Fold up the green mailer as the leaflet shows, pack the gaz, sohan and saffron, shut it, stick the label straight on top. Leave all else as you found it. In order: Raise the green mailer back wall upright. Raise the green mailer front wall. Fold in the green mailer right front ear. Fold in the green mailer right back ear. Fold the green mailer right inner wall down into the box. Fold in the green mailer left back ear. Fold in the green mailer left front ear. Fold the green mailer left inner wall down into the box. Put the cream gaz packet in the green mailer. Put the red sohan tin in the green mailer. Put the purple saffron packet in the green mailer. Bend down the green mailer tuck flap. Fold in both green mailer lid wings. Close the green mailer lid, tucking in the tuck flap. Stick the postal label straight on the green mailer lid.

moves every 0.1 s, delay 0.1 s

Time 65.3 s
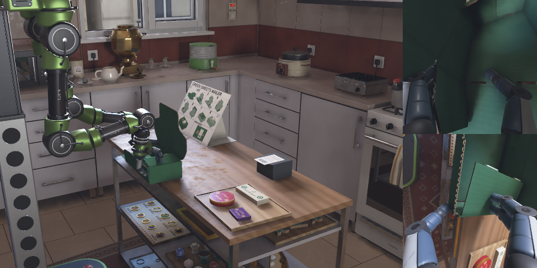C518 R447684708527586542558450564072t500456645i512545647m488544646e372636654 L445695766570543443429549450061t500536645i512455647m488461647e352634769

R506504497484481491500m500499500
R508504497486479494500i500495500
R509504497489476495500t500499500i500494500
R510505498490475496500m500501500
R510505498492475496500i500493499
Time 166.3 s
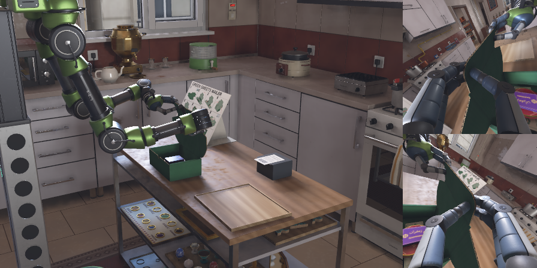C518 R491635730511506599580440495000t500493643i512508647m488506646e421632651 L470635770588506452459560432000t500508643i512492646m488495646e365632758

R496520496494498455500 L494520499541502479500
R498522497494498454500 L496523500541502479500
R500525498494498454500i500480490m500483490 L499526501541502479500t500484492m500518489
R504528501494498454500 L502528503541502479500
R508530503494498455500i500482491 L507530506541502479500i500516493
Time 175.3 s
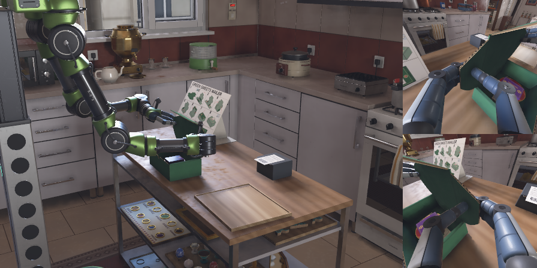C518 R504659719528529592596501471000t500489643i512505645m488508645e425631649 L468659787591530471470499405000t500510644i512494646m488490646e365631763

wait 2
Rt500518491
hold
R501503500500504500500 L500502501500495500500
R497503499500511500500 L498502499500488500500
R494503499500518500500 L496502496500481500500
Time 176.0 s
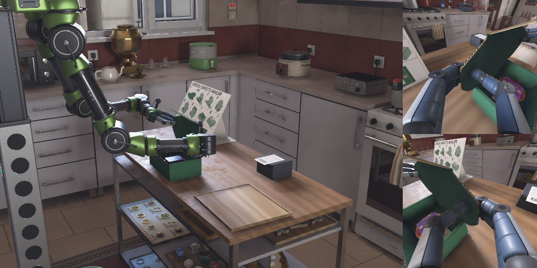C518 R504659719528529592596501471000t500490643i512505645m488508645e425631649 L468659787591530471470499404000t500509644i512494646m488491645e364632762

R491502499500523500500 L494502494500477499500
R490502499500525500500 L493502493500475499500
R490503499500525500500 L494503493500475499500
R490503500500525500500 L494503492500475500500
R489503501500525500500 L494503491500475500500
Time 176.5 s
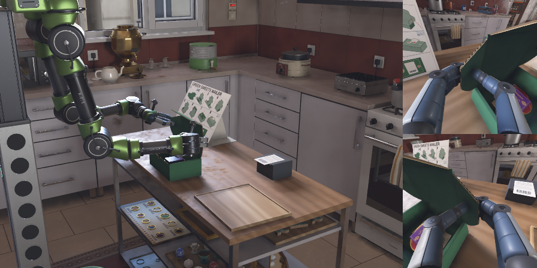C518 R501659719551529581585501447000t500489643i512505645m488508645e408636646 L466659785595530497497499400000t500510644i512494646m488491646e352636750

R487503501500526500500 L494503489500474500500
R485503503500526500500 L494503487500474500500
R482503505500525500500 L495503483500474500500
R479503509500524500500 L496503478500475500500t500482491i500516491
R477503514500520500500 L498503474501479499500
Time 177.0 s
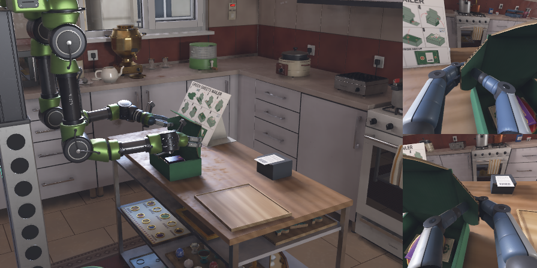C518 R496659719574530560563500422000t500490643i512505645m488508645e390637641 L463659781591530527529500404000t500509644i512494646m488490646e339637738

R476503518500515499500 L501503470500486499500
R476506515t500516492i500485491 L499506472501492499500
R476511506502504498500 L492511477501496498500
R476517497502501497500m500489495 L484517482502499496500
R476522492503500496500 L480522485502500495500
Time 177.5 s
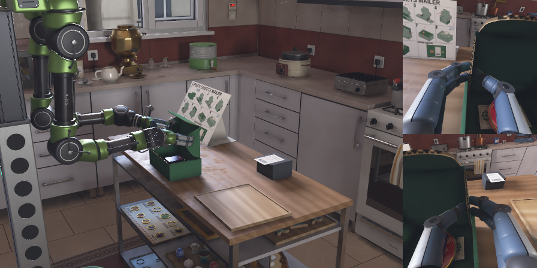C518 R487660723585528545547500412000t500490644i512505644m488505644e381636634 L461660771585528545547500412000t500509644i512495644m488494644e327636736

R477526490502499495500 L479526487503501495500m500510495
R479529491502499495500 L481529489503501496500
R482532492502499495500 L483532490503501496500
R484534492502500496500t500517491i500485494 L485534492502500496500
R489531494501500497500 L489530495502500497500
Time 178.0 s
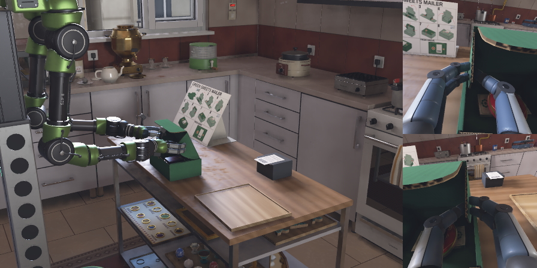C518 R478668719586520546547500412000t500490644i512505643m488505644e376634630 L453669766587520546547500412000t500509644i512494644m488494645e321634734

R494522496 L494522498
hold
hold
hold
hold
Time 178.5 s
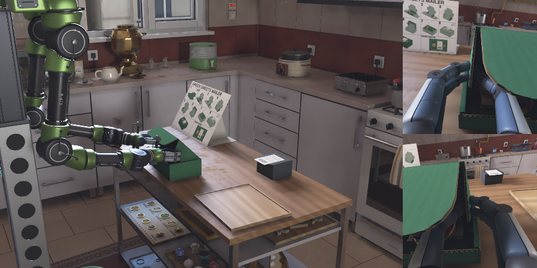C518 R476674717587517546547500412000t500490643i512505644m488505645e376634629 L451674765587517547547500412000t500509644i512495644m488494645e321634734

hold
Rt500509496i500492497m500495497
Rt500501500i500499500m500499500
Rt500498500i500501500m500501500
R501504502t500497500i500502500m500502500
R501504502500500500500t500496500i500503500m500504500 Li500515494m500511494
Rt500491500i500510500m500511500
R501502501t500484501i500519501m500521500
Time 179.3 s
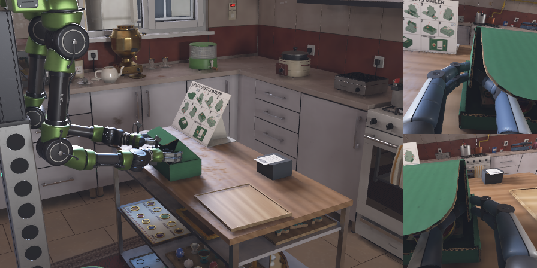C518 R476675718587517546547500412006t500486644i512509644m488510645e376634629 L451674765587517546547500412000t500509644i512495644m488494645e321634734

Rt500487501i500522501m500521500
Rt500491501i500513502m500512501
Ri500505501m500504501
Rm500499501
Ri500499500
